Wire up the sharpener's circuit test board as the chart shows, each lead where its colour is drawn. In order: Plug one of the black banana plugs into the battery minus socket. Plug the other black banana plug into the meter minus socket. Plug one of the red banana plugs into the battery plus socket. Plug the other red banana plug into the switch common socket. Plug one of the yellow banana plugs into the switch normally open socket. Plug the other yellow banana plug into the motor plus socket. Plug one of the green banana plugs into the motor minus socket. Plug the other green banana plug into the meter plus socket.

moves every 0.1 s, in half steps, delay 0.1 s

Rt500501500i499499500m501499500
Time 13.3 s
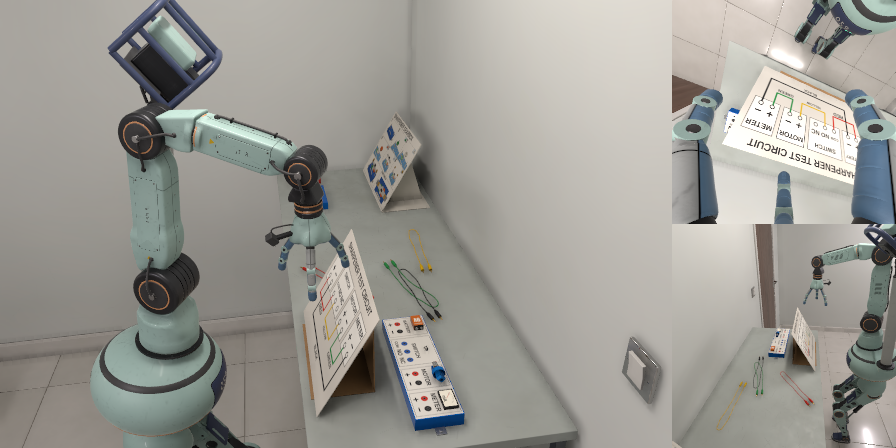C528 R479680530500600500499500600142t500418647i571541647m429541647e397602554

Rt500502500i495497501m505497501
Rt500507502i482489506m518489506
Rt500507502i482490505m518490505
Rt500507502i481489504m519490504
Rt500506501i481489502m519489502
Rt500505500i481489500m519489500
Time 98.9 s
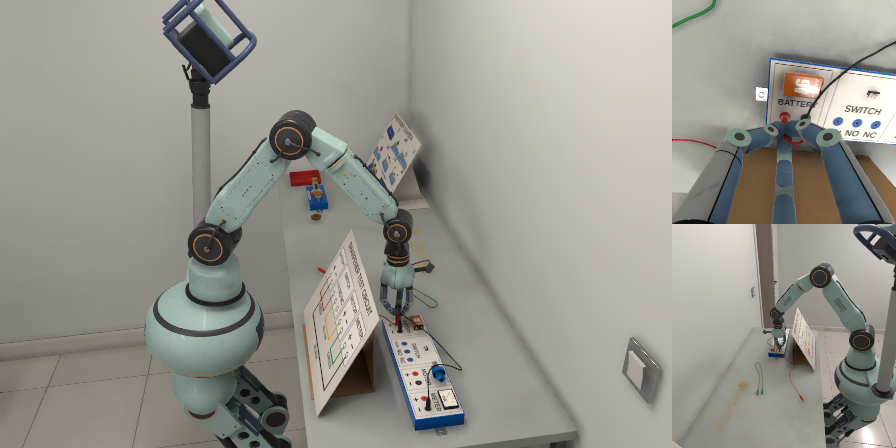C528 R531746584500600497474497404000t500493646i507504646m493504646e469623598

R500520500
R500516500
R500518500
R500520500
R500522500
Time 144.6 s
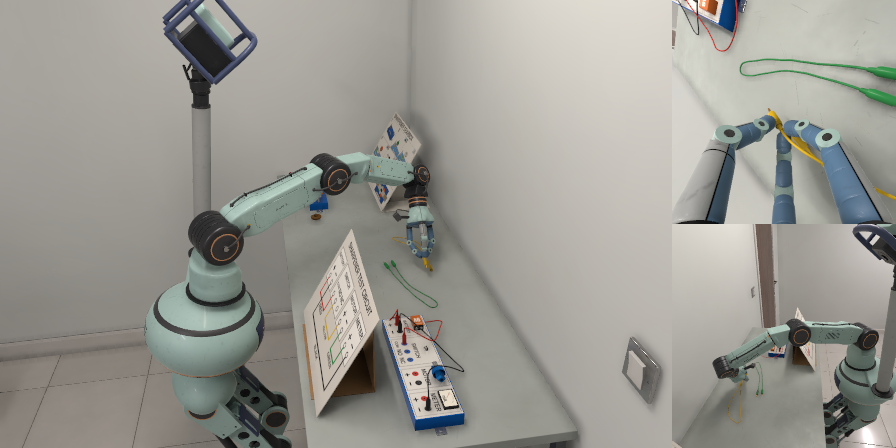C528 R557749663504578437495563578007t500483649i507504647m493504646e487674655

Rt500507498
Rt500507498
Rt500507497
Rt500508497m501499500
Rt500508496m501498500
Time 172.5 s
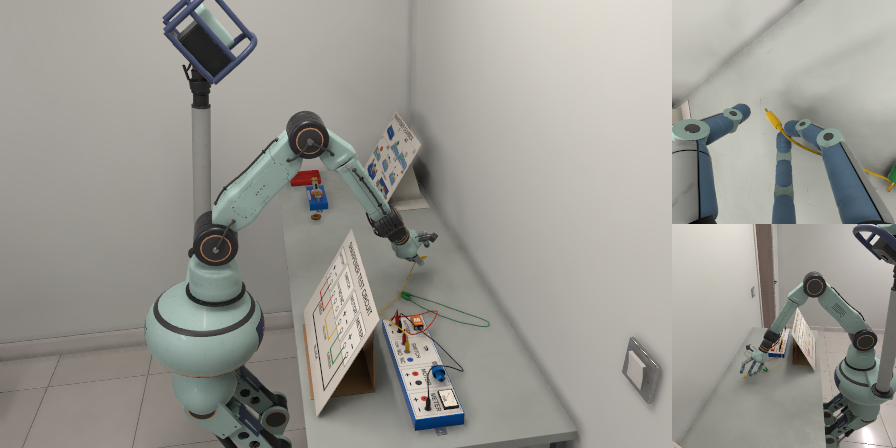C528 R553749655542578546447562443029t500449647i508505647m493504647e475630616

R500500500501500498500
hold
hold
R500492500507490498500
R501486498516480494500
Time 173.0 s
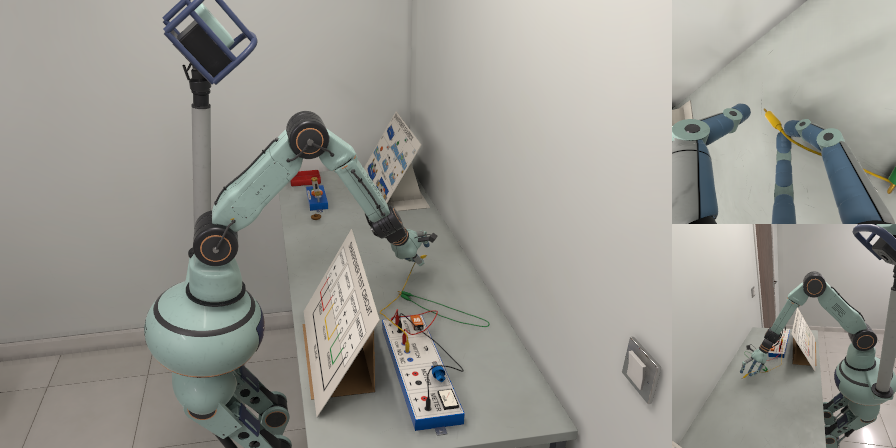C528 R553748655542577549449564442029t500449647i508505647m493504647e475630616

R501486496519478492500
R502486494519476492500
R501484496520476493500
R501484496520478493500
R501484496519478492500
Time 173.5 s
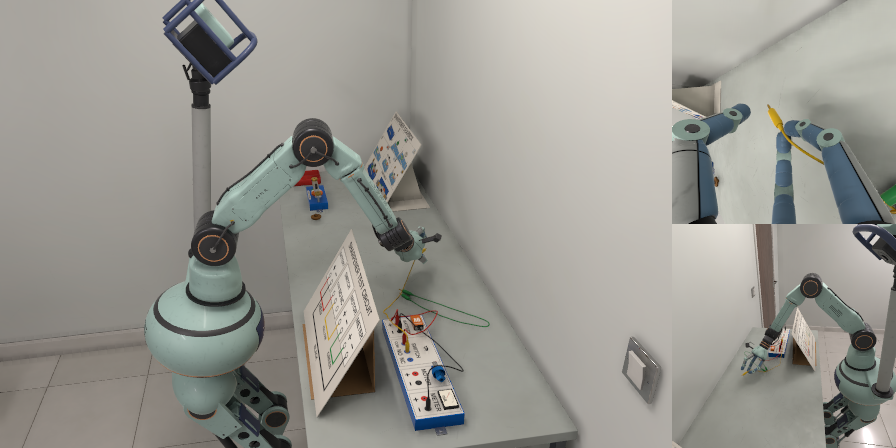C528 R553744655534563570466577446029t500449647i508505647m493504647e480634609

R501486496519478492500
R501492498512486495500
hold
hold
hold
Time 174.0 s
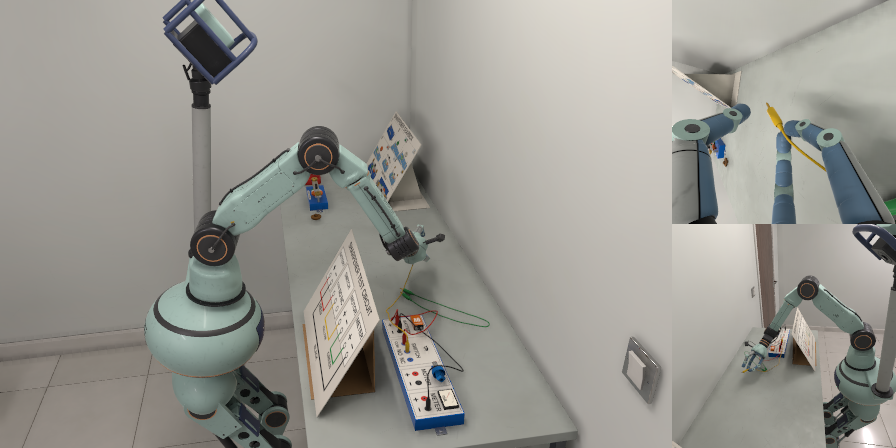C528 R553742654529556578475583450029t500449647i508505647m493504647e482637606

hold
Rt500508500
Rt500505501
Rt500503502
Rt500503502
hold
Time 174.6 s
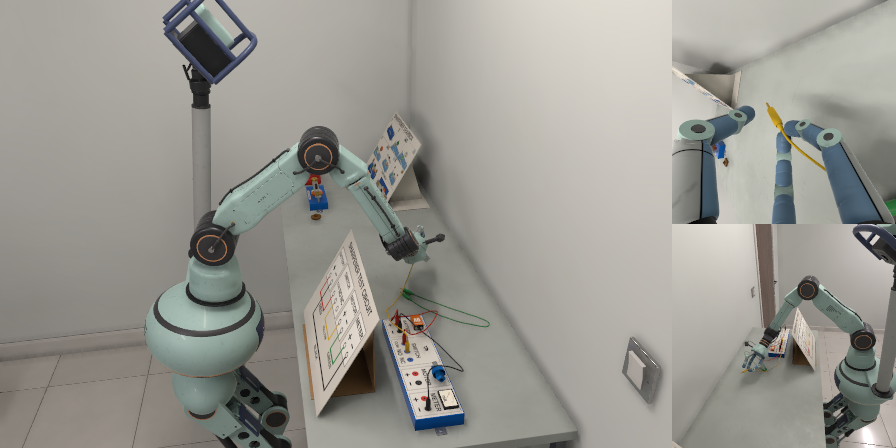C528 R553742655529556578475583450026t500454648i508505647m493504647e482637606

Rt500503502
Rt500504501
Rt500504501
Rt500504501
Rt500504501
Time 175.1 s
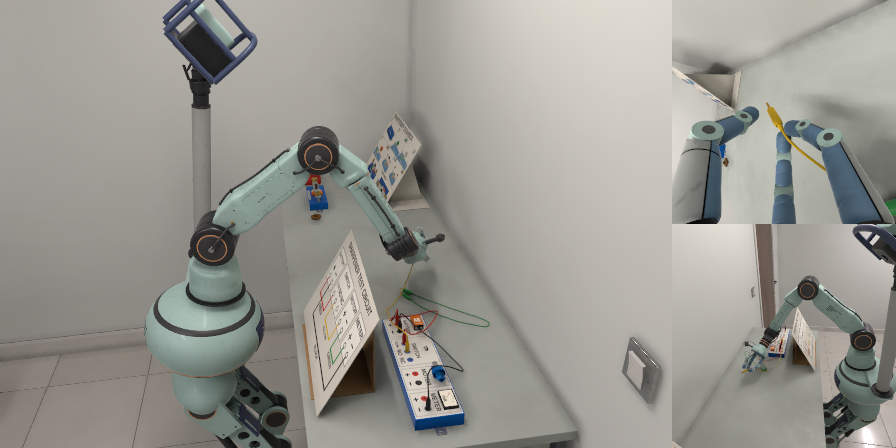C528 R553742655529556578475583450022t500460650i508505647m493504647e482637606

Rt500505501
Rt500506500
Rt500507500
Rt500507499
Rt500507499
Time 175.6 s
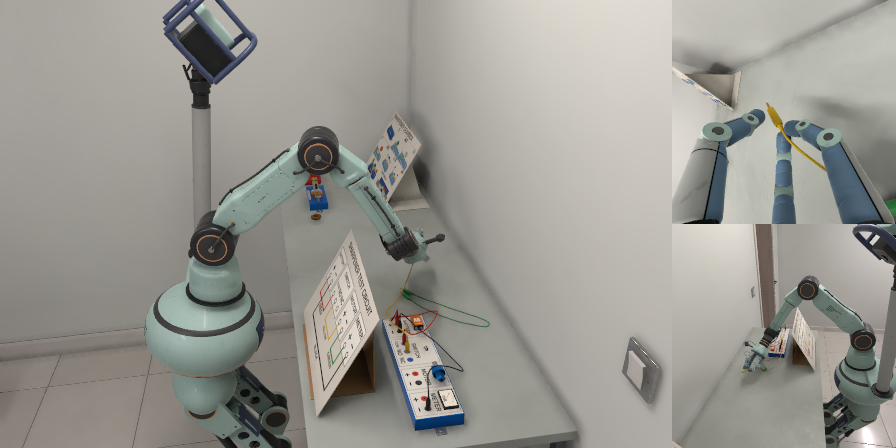C528 R553742655529556578475583450017t500467651i508505647m493504647e482637606

Rt500507499
Rt500506499
Rt500506499
Rt500506499
Rt500506499
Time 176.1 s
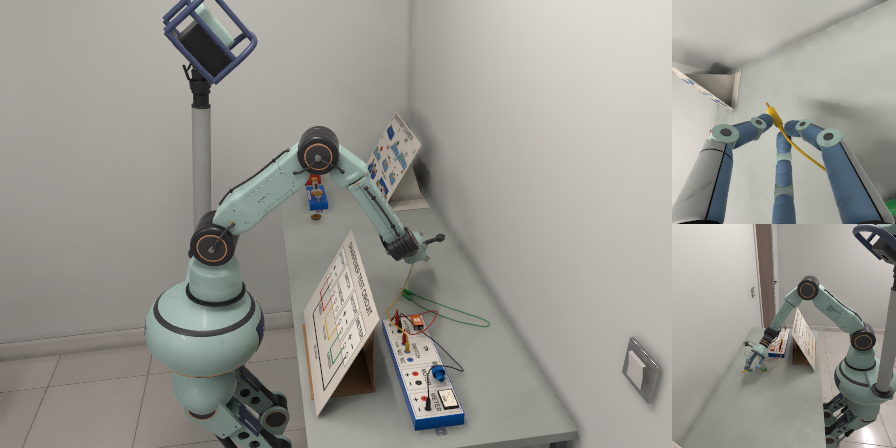C528 R553742655529556578475583450010t500478649i508505647m493504647e482637606

Rt500506499
Rt500506499
Rt500506499i499499500
Rt500506498
Rt500507498i498498500
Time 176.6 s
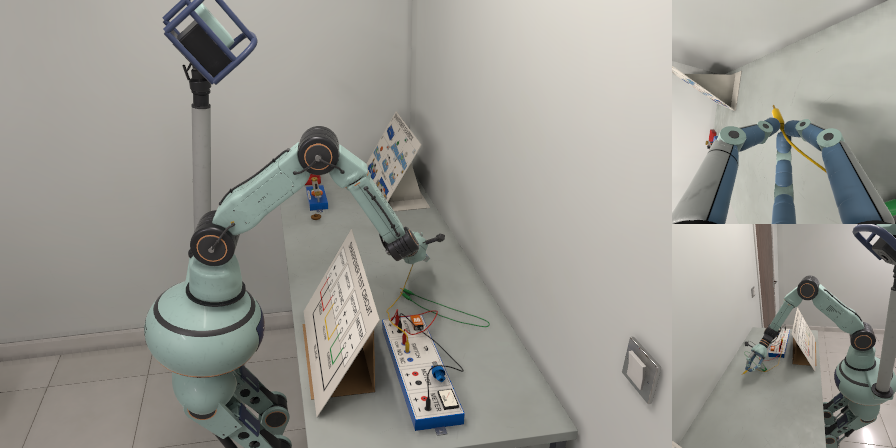C528 R553742655529556578475583450004t500487648i508505647m493504647e482637606

Rt500507497
Rt500507497i497497499m501499499
Rt500508497i497496498m502498498
Rt500503498i495496497m504497497
Rt500506497i491494494m509495495
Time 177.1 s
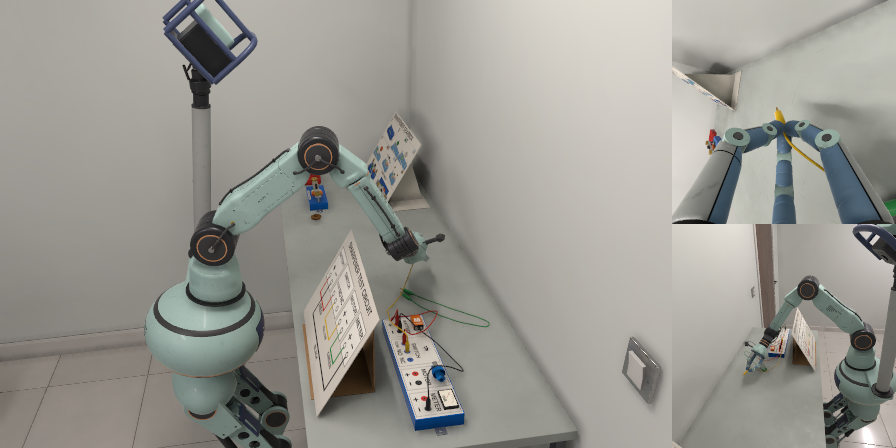C528 R553742655529556578475583450001t500492647i507505648m492505647e482637606

Rm509494495
hold
hold
hold
hold
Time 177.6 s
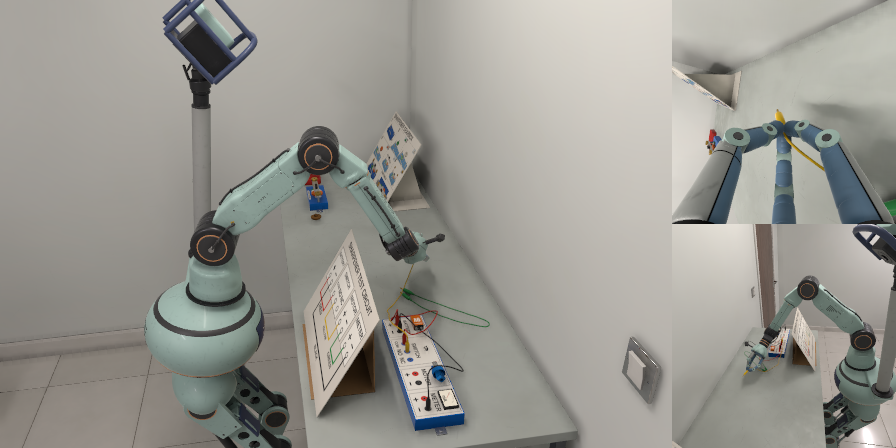C528 R553742655529556578475583450001t500491647i507505647m493504646e482637606

hold
hold
hold
hold
hold
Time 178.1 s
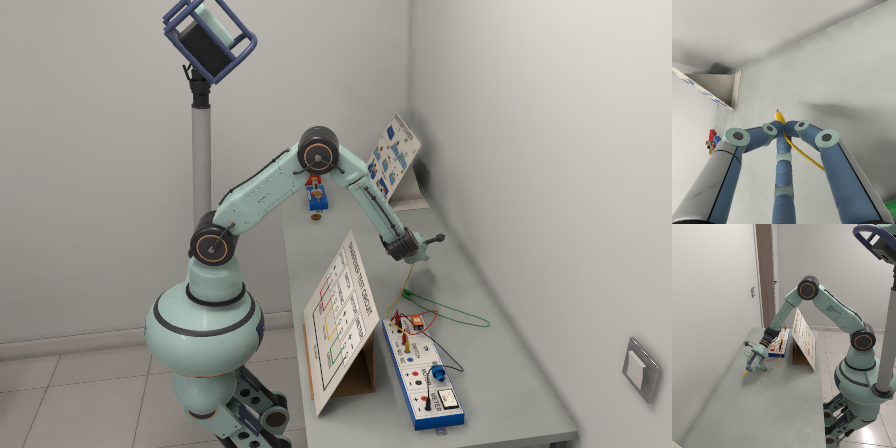C528 R553742655529556578475583450001t500491647i507505647m493504646e482637606

hold
R496496501
R481476501499500504500
R462452502498502508500
R449434497495504511500
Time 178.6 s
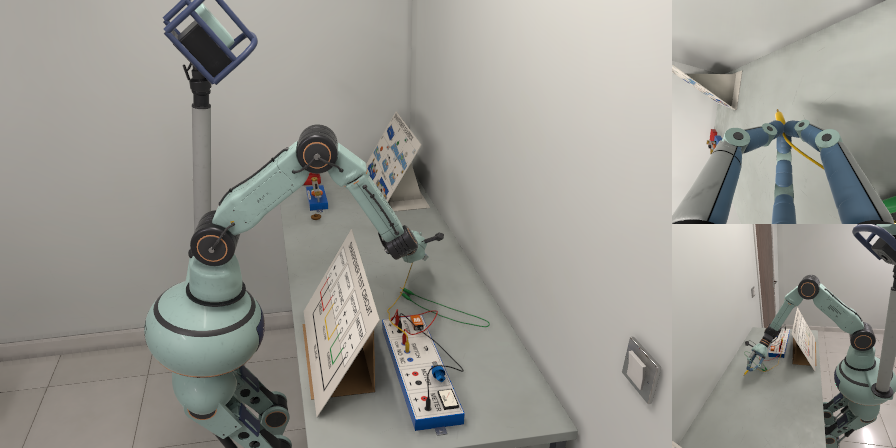C528 R550738655528557577473582450001t500491647i507505647m493504646e478631607

R443426487492506514500
R445426467489508520500t500507497i490493494m510494495
R449428449488510524500t500508496i489493493m511494494
R460438433487512526500t500509495i487492492m512493493
R468446417484514529500
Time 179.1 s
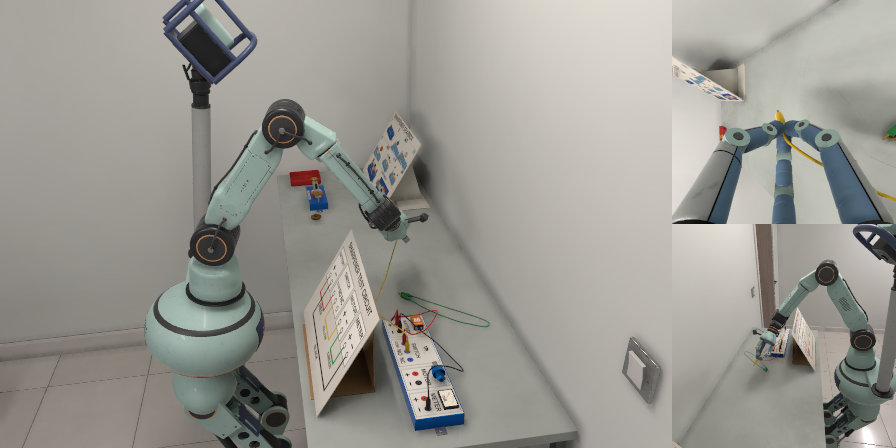C528 R536719646524567570456572446000t500491647i507504647m493504647e456614605

R479460408484514529500
R487470401483516526500
R495480395483516526500
R499486394483516526500
R503494393481518526500
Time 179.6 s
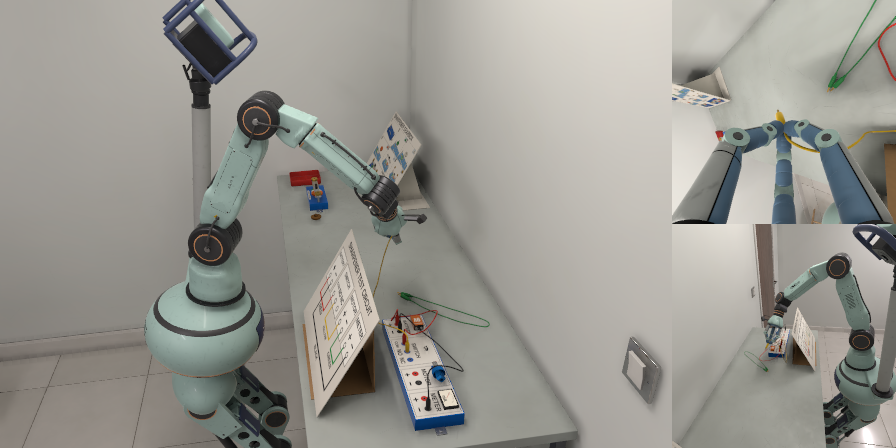C528 R531710620516581556433551446000t500491647i507504647m493504647e450611600

R507498396481518524500
R509504395482518522500
R511508395482518520500
R512512393480518520500
R512514393480518520500
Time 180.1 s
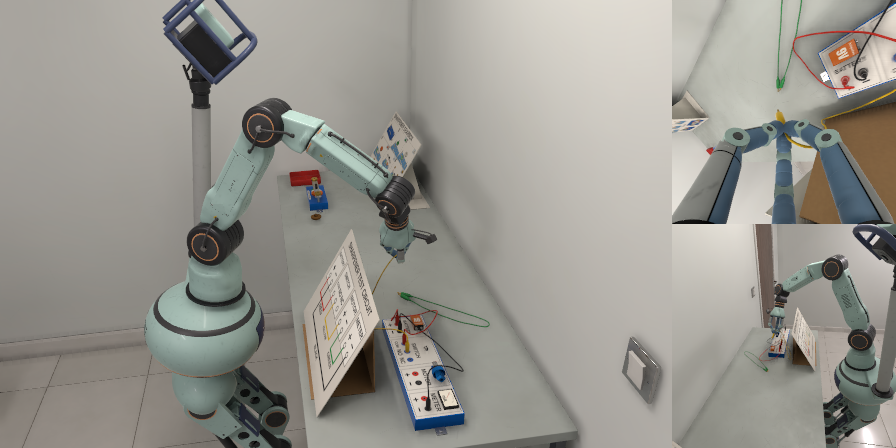C528 R533711591506591541416527452000t500491647i507504647m493504647e457616593

R513518396481518518500
R515522396479520517500
R514524398479520517500
R513528398479520517500
R512532400477520515500
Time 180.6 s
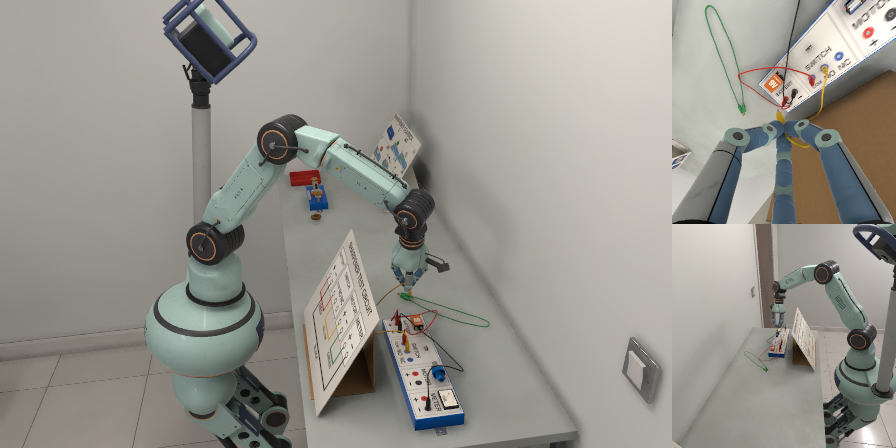C528 R536716563496597524406505465000t500491647i507504647m493504647e467625584

R512538400476520514500
R507544405476522514500
R503550412476522514500
R493552432476520512500
R485552455479516509500
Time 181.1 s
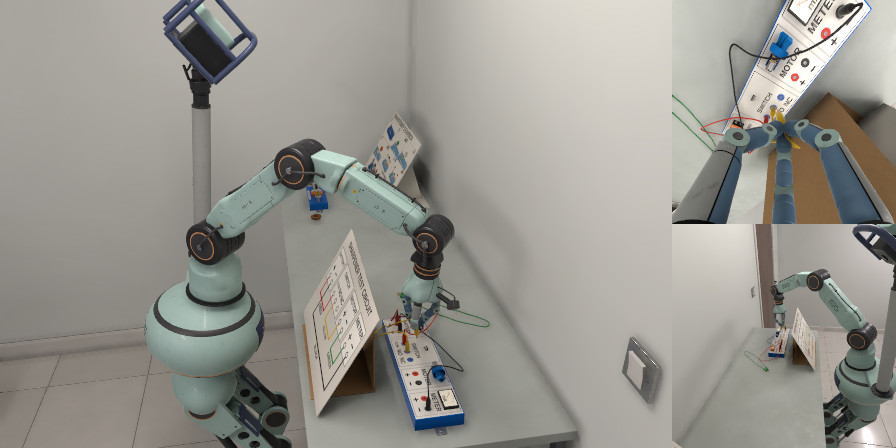C528 R538726540487599507402488483000t500491647i507504647m493504647e474635576

R489548479486510505500
R496544493
R499528498
hold
R500500500
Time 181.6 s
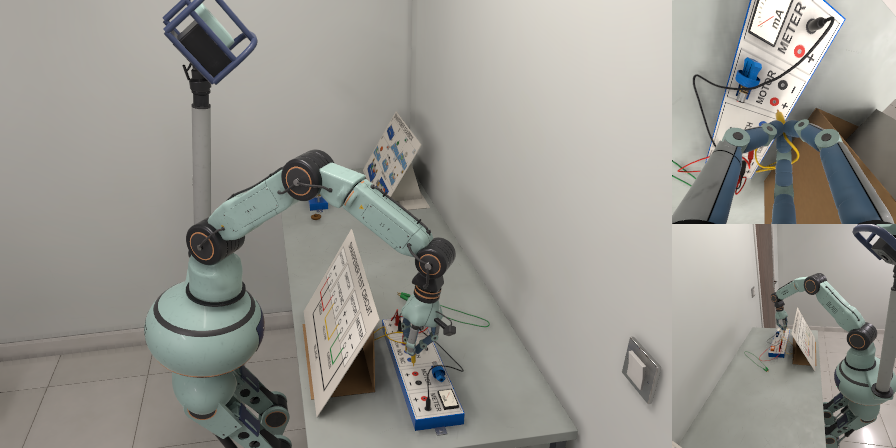C528 R536738533483598499402483492000t500491647i507504647m493504647e477639574

hold
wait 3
R502502501
R505506497
R505508495
R505508495
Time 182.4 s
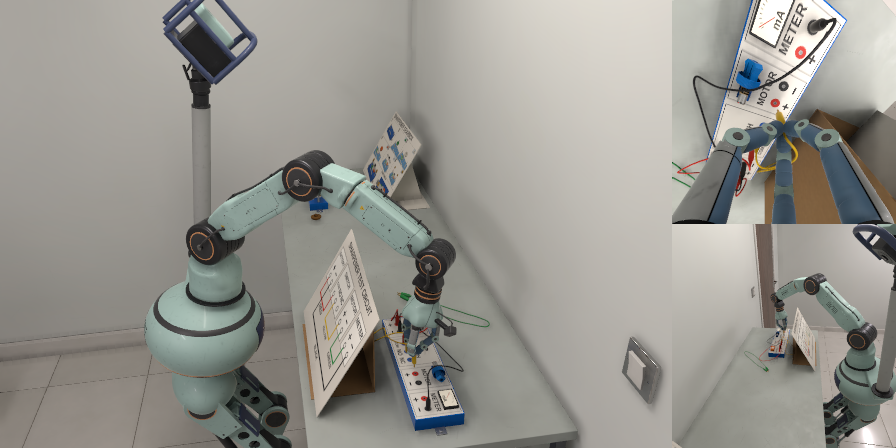C528 R536738533483598499402483492000t500491647i507504647m493504647e478640573

R507508496
R507508496
R505508497
R502508501
R499508504
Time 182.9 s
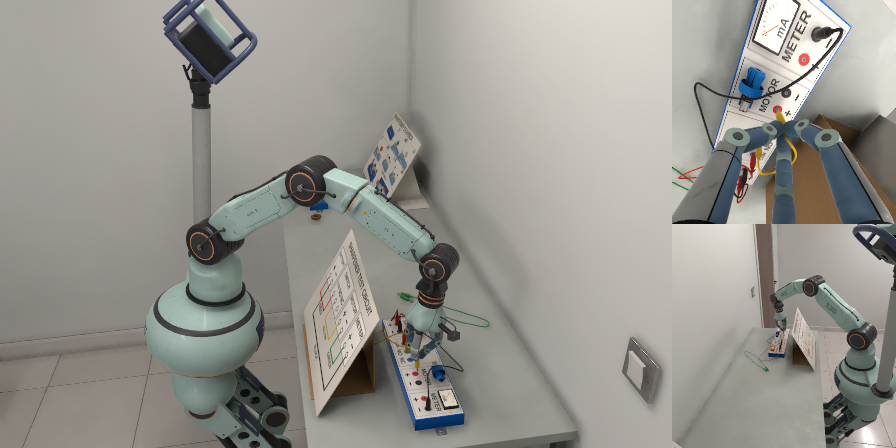C528 R538740532483598499402483492000t500491647i507504647m493504647e479642573

R497506503
R497506503
R497506503
R497506503
R497506503
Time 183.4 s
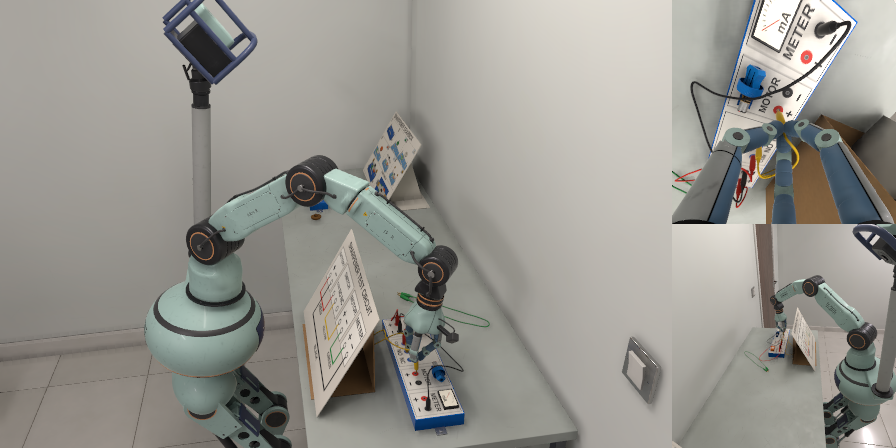C528 R537742533483599499402483492000t500491647i507504647m493504647e480642573

R497508503
R497508503
R497506503
R497506503
R498508501
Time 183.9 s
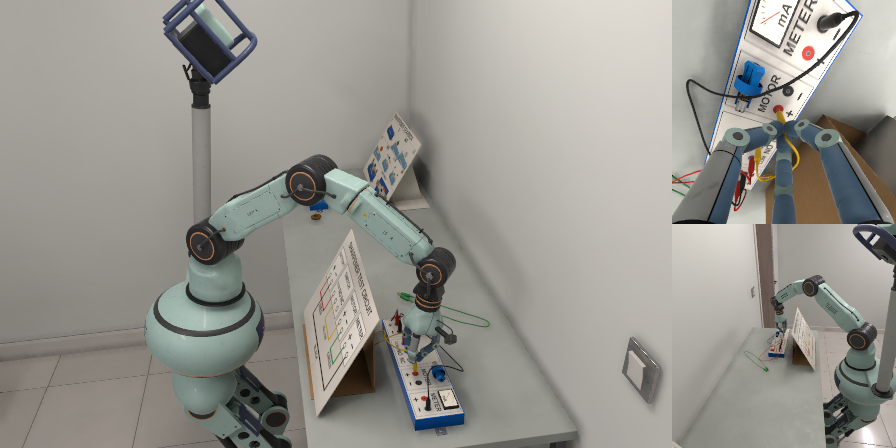C528 R536744534483599499402483492000t500491646i507504647m493504647e479642573

R501500498
hold
hold
hold
hold
hold
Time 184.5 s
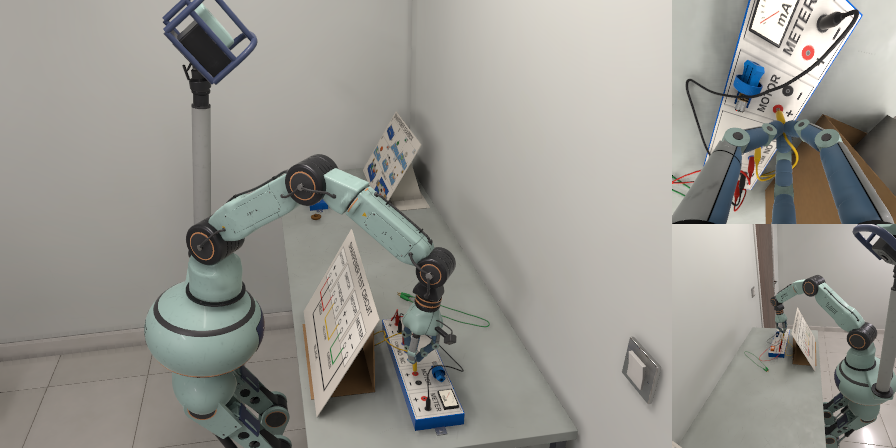C528 R536744534483599499402483492000t500491646i507504647m493504647e479642573

R501502498501500496500
R502502499501500490500
R501502498502500484500
R501502498503500482500
R503502497500500484500
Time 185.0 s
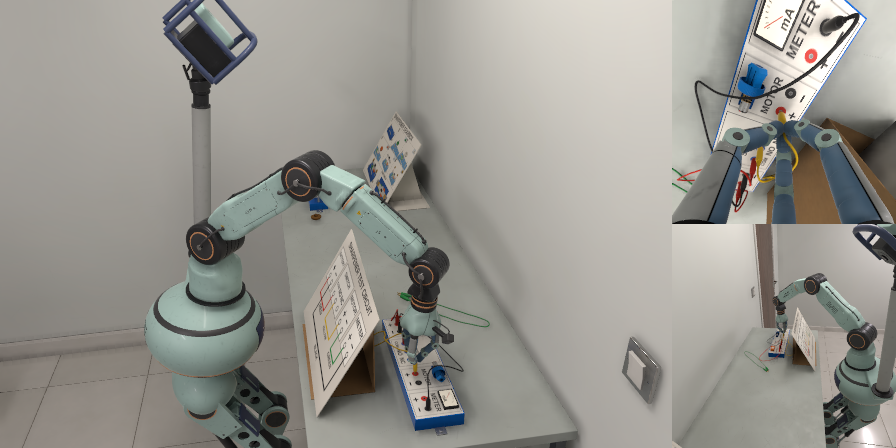C528 R537744534491600500401491492000t500491646i507504647m493504647e477639573

R502504499500500492500
R502506501
R500508500
R500508500
R500510500
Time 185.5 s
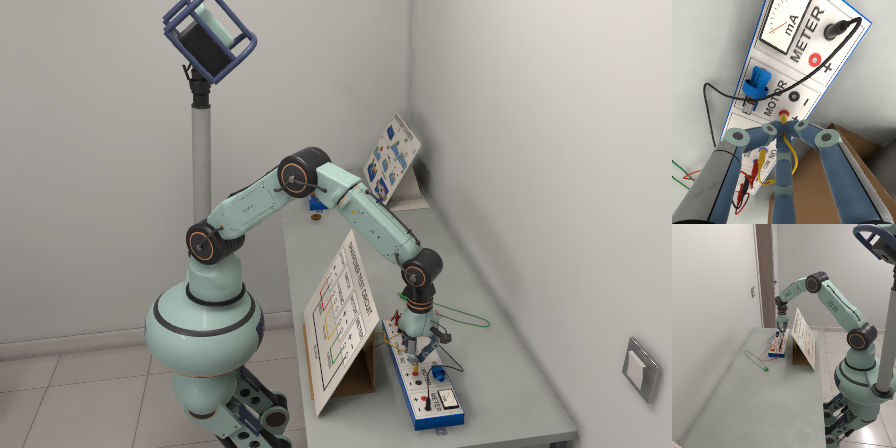C528 R537745534497600500400497492000t500491646i507504647m493504647e476637573

R500508500
R500508500
R501510498
R501512498
R500512500
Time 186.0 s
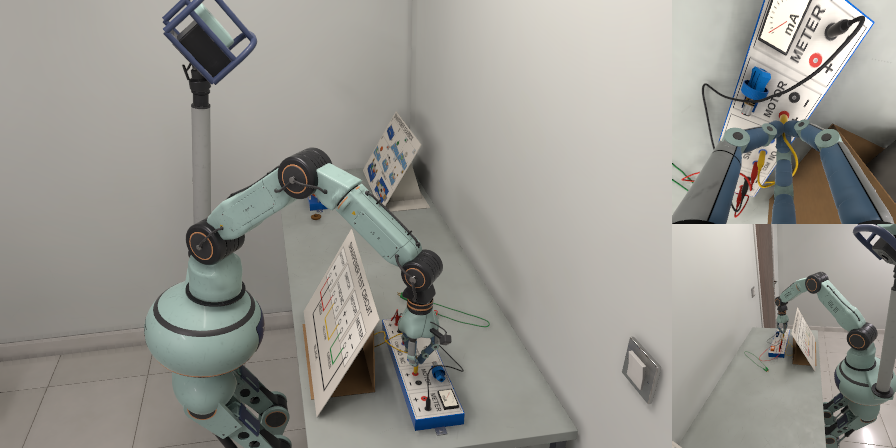C528 R537745533497600500400497492000t500491646i507504647m493504646e476638573

R500514500
R500516500
R500516500
R500518500
R500520500
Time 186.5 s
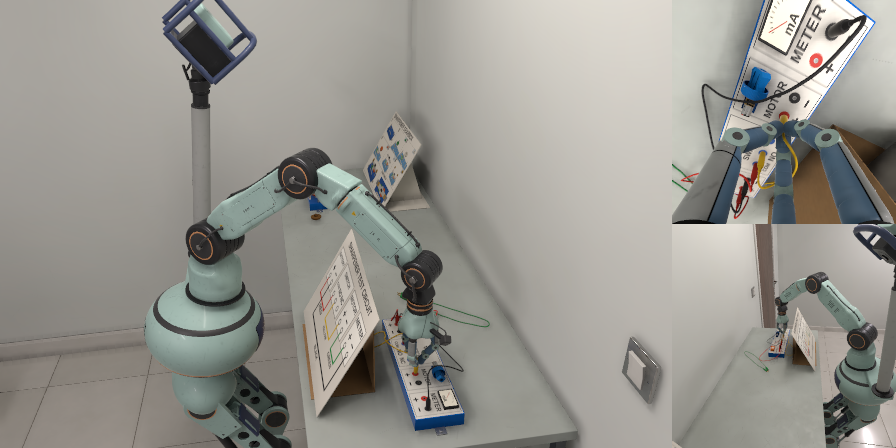C528 R537746533497600500400497492000t500491646i507504646m493503646e476638573

R500520500
R500522500
R500524500
R502502499500500500500
R500500500
hold
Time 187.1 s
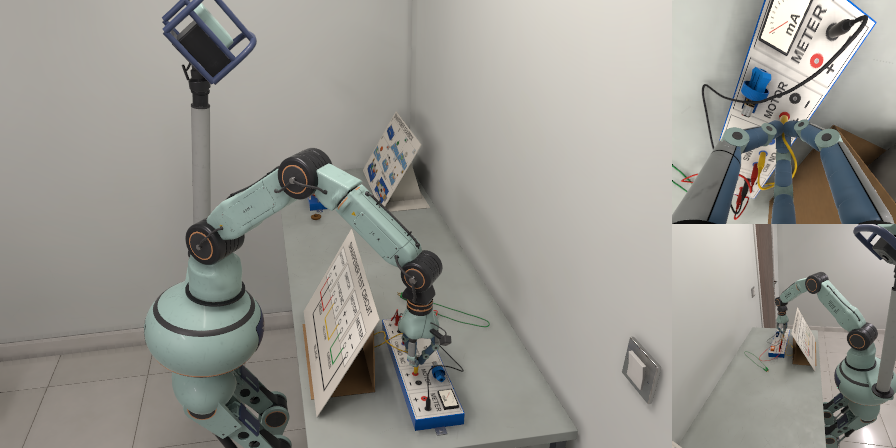C528 R538746533498600500400498492000t500491646i506504647m493503646e476638573

hold
R501506498
hold
R500506500
R500510500501500502500
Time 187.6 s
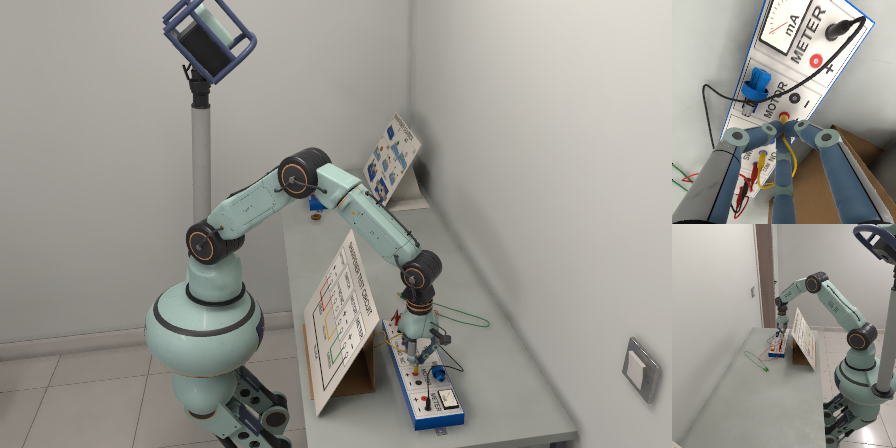C528 R537746533498600500400498492000t500491646i506504647m493503646e476637573

R498518499
R498520499
R500520500
R500520500
hold
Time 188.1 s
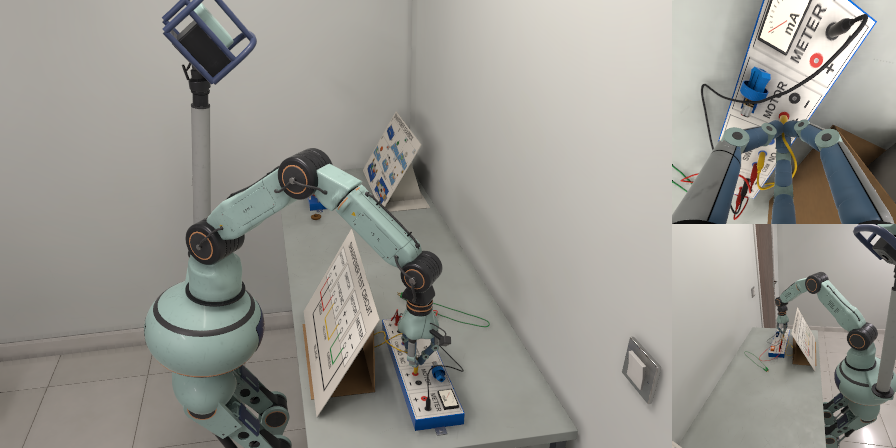C528 R537746533497600500400497492000t500491646i506504646m493503646e476638573

hold
R498520499
R496520501
R494522500
R496522501
R498516499
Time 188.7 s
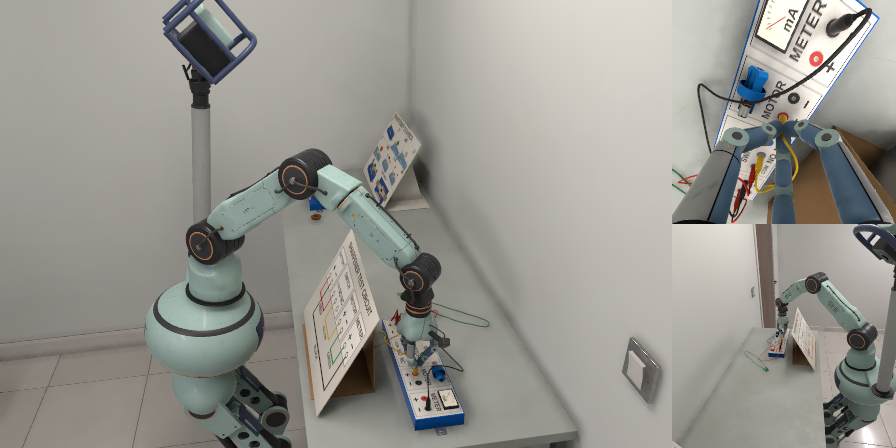C528 R537747534497600500400497492000t500491646i506503646m493503646e476638573

R498518499
R498520499
R498522499
R502502499500500500500
R500500500
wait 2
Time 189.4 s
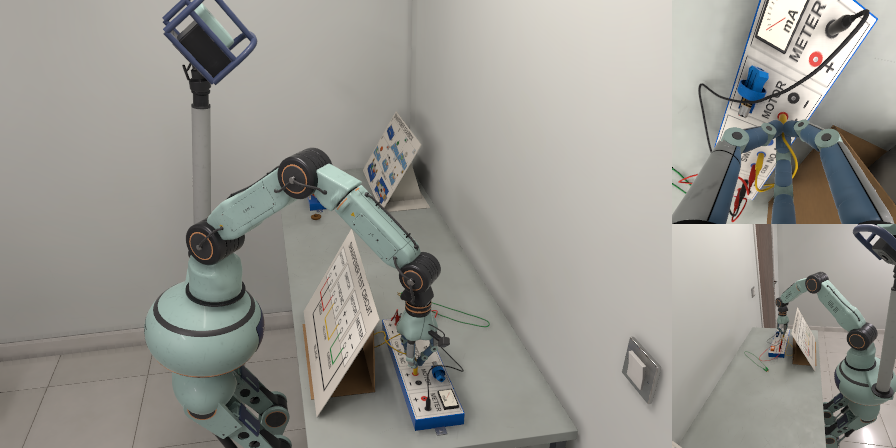C528 R537747534498600500400498492000t500490647i506503646m493503646e476637573

hold
hold
R498510499499500502500
R498516499
R500518500
R500518500
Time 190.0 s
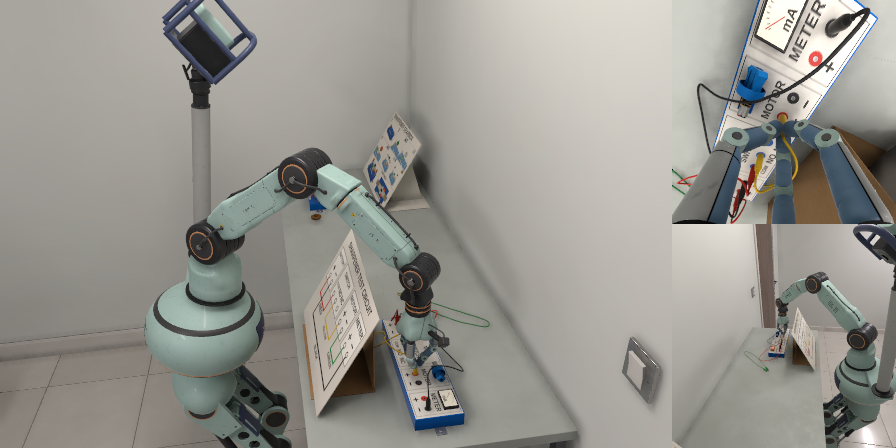C528 R537747534498600499400498492000t500491647i506503646m493503646e476638573

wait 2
R498510499
R498502499
R500498500
R500494500
hold
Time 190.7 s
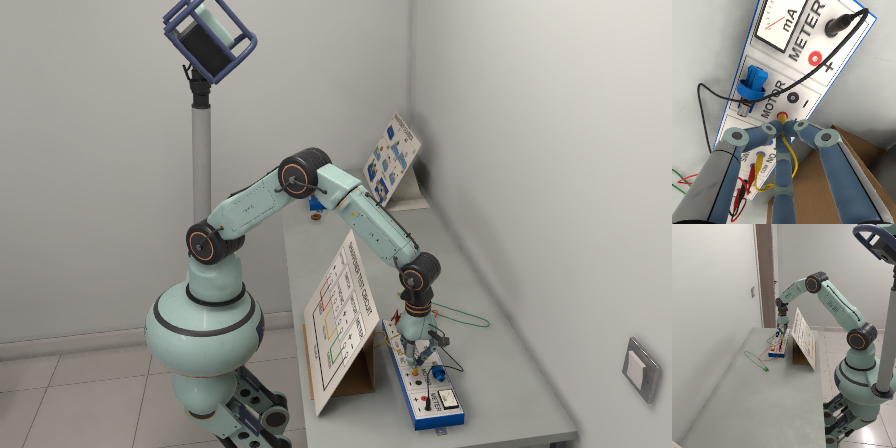C528 R536747534497600500400497492000t500490647i507503647m493503646e476637573

hold
Rt500497499i503501500m497501500
hold
Rt500497499
Rt500496500i502502500m498502500
Rt500496500i502502500m498502500
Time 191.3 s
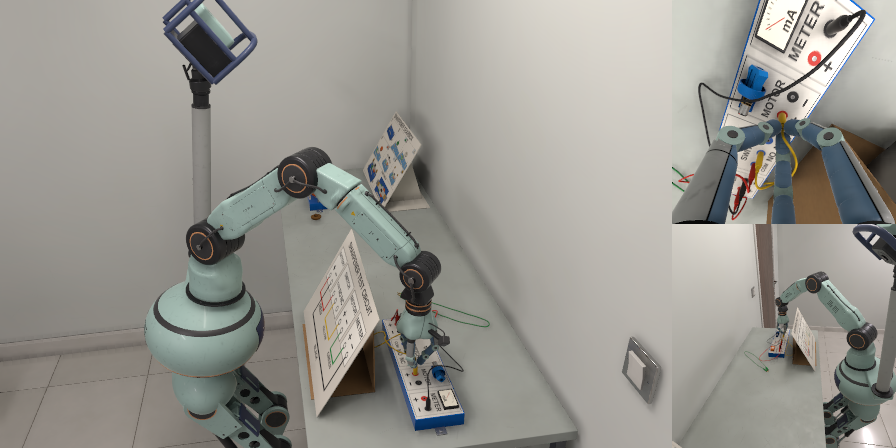C528 R536746534497600500400497492006t500487646i509504647m491504646e475637573

Rt500496500i502502500m498502500
Rt500496500i502502500m498502500
Rt500496500i502502500m498502500
Rt500495500i503502500m497502500
Rt500495501m497502501
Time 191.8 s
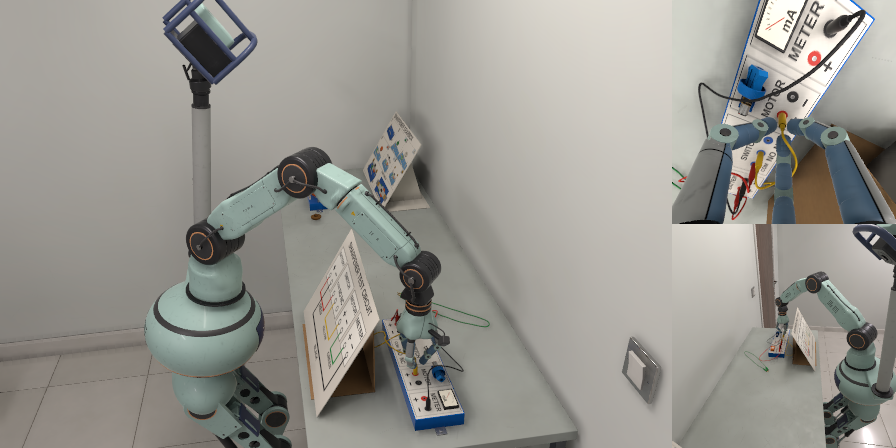C528 R536746534497600500400497492014t500481646i511507647m489506646e475637573

Rt500494501i503501500
Rt500494501i502501500
R500494500t500494500m499501500
R500470500t500494500
R499446502500498500500t500494500
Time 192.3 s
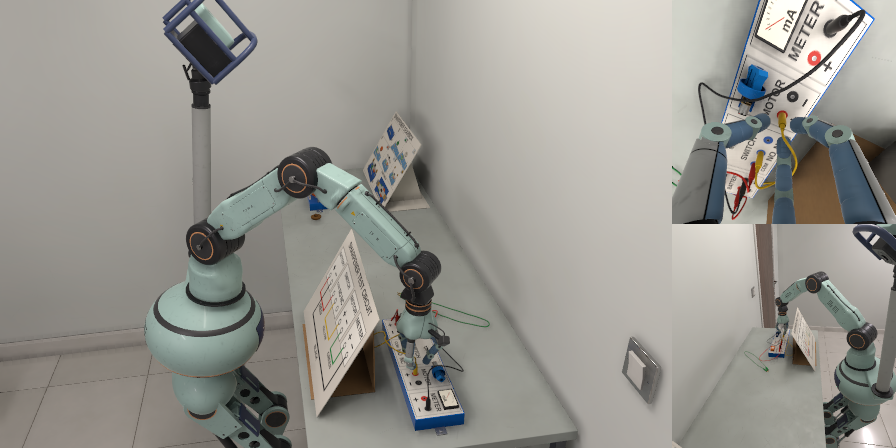C528 R536745534497600500400497492025t500472647i515508647m486508647e475636574

R499444510502484501500t500493501
R501454519502470501500t500493501
R503466530502464501500t500493500
R503474536502464501500t500494500
R503478542500464500500t500494500
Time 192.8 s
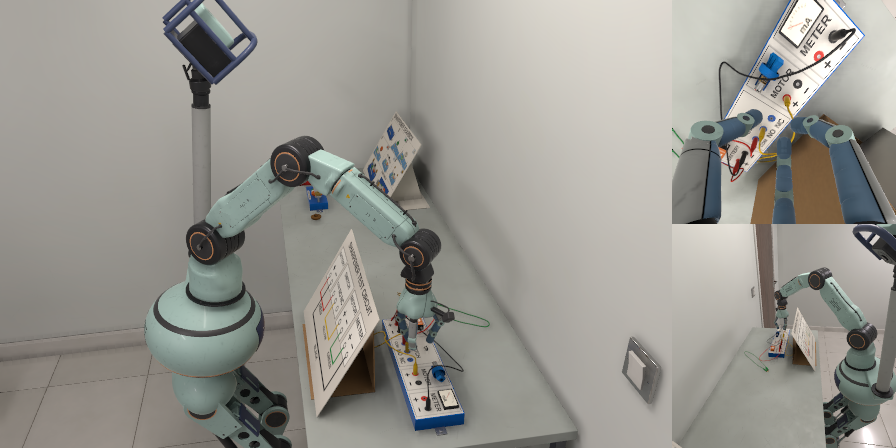C528 R537732539497600500405497470033t500461647i515509647m485509647e471630579

R502480546500464500500t500494500
R503484550502464499500t500494500
R505488551502464499500t500494499
R505488553502464501500t500494499
R504490555502464501500
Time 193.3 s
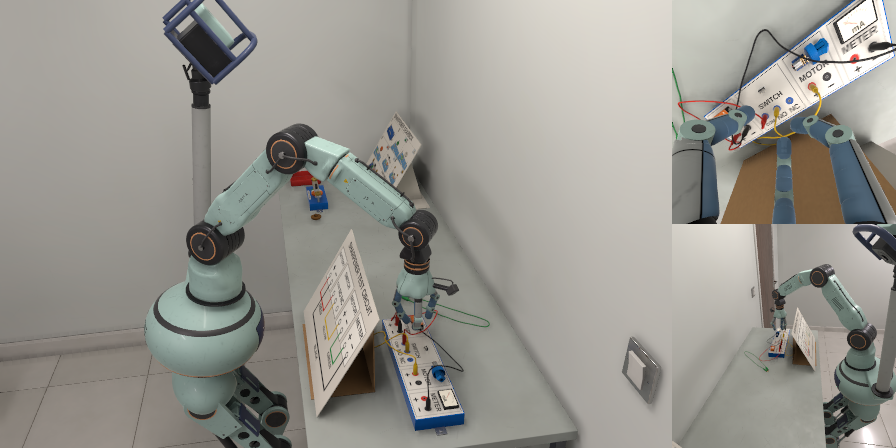C528 R538728552498600500420498439039t500452647i515509647m485509647e468625586

R506492555502464501500
R504496557502462501500
R504498557502464501500
R506496557501464498500
R506498557501464498500
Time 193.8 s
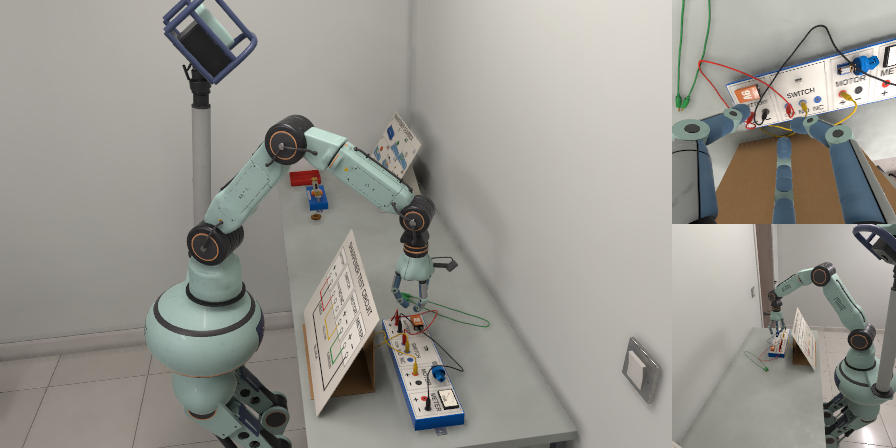C528 R539726566498600500443499418041t500449647i515509647m485509647e467623591

R504500557502464501500
R504504557502464501500
R506506557502464501500
R506506557502464499500
R504508557501464498500
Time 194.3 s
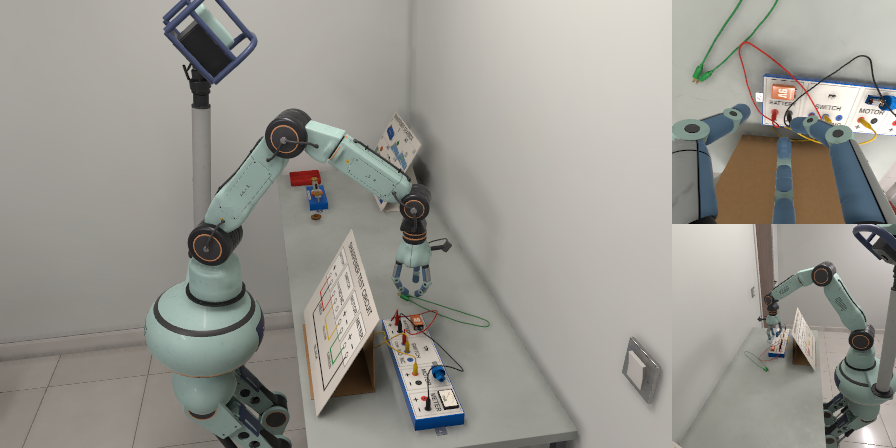C528 R540726582498600500475499403041t500449647i515509647m485509647e466621598

R504510557500464500500
R504510557502464501500
R506514557502464499500
R504516555501464498500
R505518553500464500500
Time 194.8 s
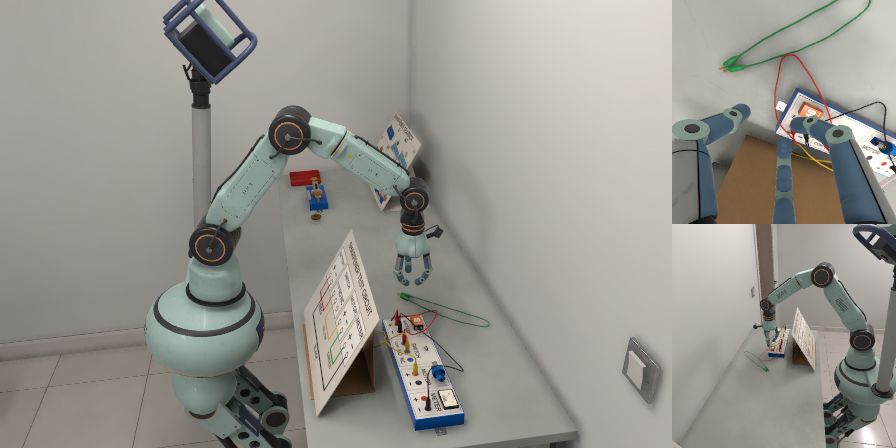C528 R541730599499600500512500401041t500449647i515509647m485509647e467622605

R505522551502464501500
R506526549502464501500
R504530549501464498500
R503536544501464498500
R502542538500464500500
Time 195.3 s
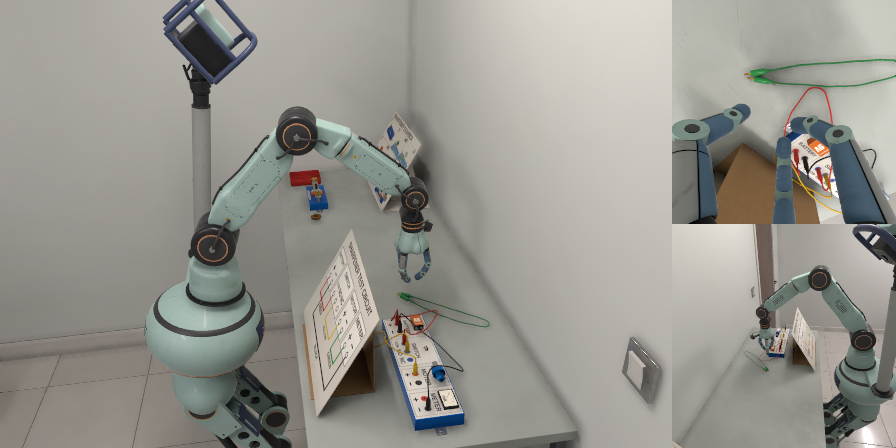C528 R542737613500600500546500411041t500449647i515509647m485509647e471625610

R502550532502466501500
R502556523502470499500
R501552513501480498500
R501544504500490500500
R500526500
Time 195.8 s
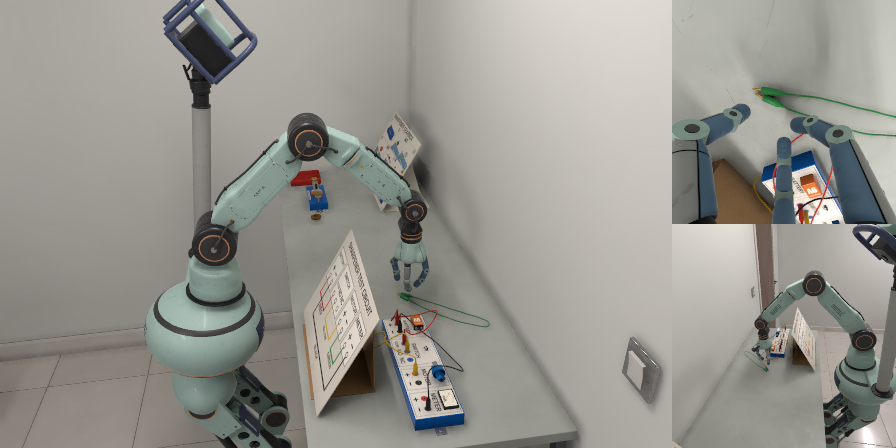C528 R543750619500600500567500426041t500449647i515509647m485509647e477631612

R500508500
hold
R500500500
hold
hold
hold
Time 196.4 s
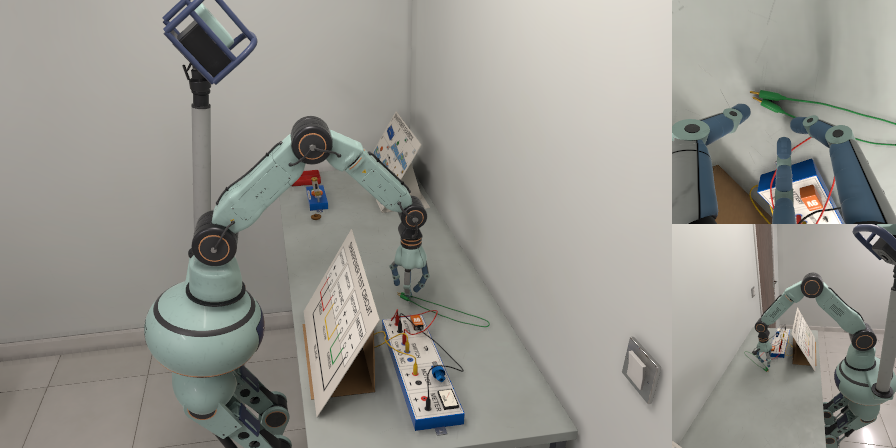C528 R543753619500600500567500426041t500449647i515509647m485509647e478632612

R500502500
R502508501
R502510501500498500500
R502510501
R504510501
R503512503499498498500
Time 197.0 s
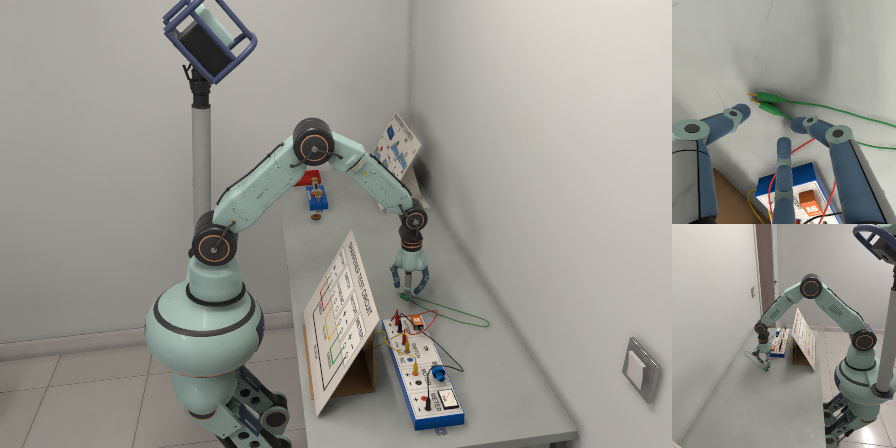C528 R543755619500600500568500427041t500449647i515509647m485509647e479633613

R501512502
R502512501500498500500
R502512501
R502510501
R502510501
